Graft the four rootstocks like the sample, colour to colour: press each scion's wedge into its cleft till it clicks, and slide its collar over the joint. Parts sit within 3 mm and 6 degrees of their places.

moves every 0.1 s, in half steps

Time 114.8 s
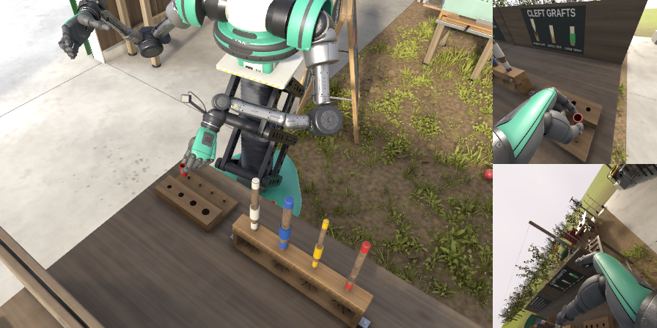C547 R393632494566496425425509434096t515488623i521606624m504606625r487607622l472604602e404696598 L454713449444582495490499599006t516467624i515437625m507456563r490459557l478458551e560698483

L571450443498488502500t501488496m500499499r500499499e554472482
L577448442500488502500e556470486
L577446444500488500500e553470489
L578448448498486500500e551470491
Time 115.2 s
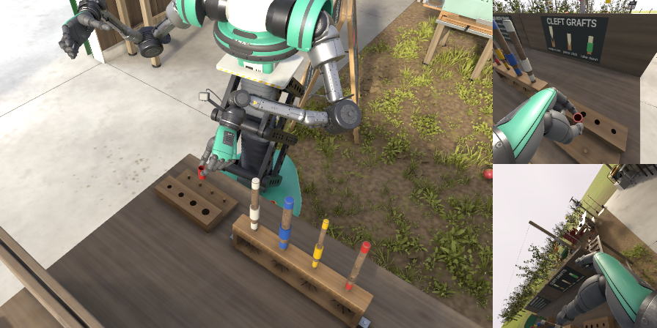C547 R393632493566496425425509434096t515488623i521606624m504606625r487607622l472604602e404696598 L470702436443582489480500598007t515467624i515437625m507455562r490458556l478458551e572692480

L578444450498484502500e552468493
L579442453498482502500e550466495
L579440455498482502500
L580438457498482502500
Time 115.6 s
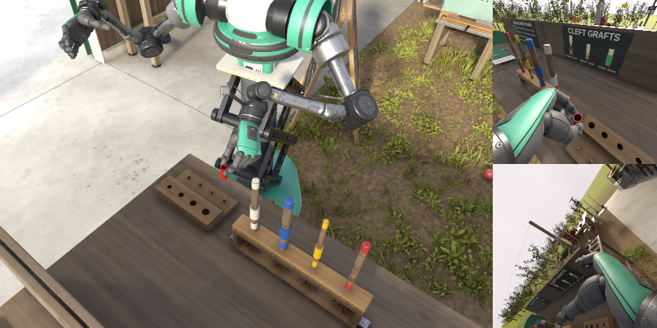C547 R393632493566496425425509434096t515488623i521606624m504606625r487607622l472604602e404696598 L487690426443580481468500595007t515467624i515437625m507455562r490458556l478458551e582685479

L580436461500482500500
L579436462500482500500
L579434462498482502500
L578436460498482502500e539460503
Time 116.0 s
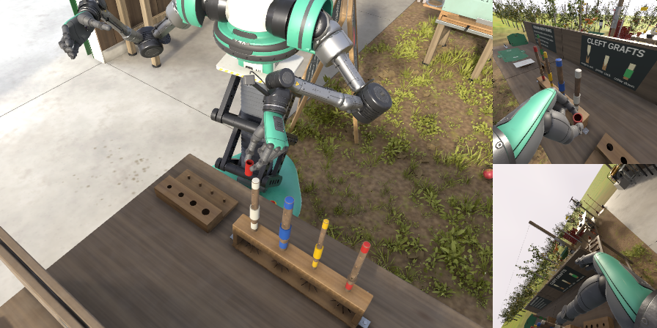C547 R393632493566496425425509434096t515488623i521606624m504606625r487607622l472604602e404696598 L502678419445579474457500590007t515467624i515437625m507455562r490458556l478458551e591678479

L577438456498482502500e533458502
L576440448498482500500e524464500
L575446442498480500500e518472499
L572452436498480502500
